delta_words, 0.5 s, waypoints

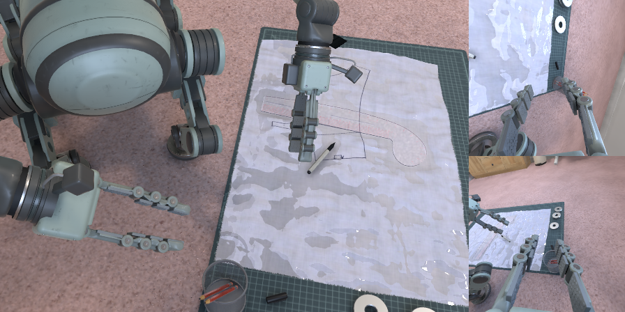R -77 516 285, 84 53 7, -15 37 -92, 34. L 135 638 522, -7 80 -60, 13 -59 -80, 56. Camera 850, 1 79 62, 100 -2 0

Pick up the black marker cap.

R right 22 down 17 away 19 tipaway 9 cw 9 tipleft 4 L left 20 down 51 near 70 tipaway 2 cw 25 tipright 23
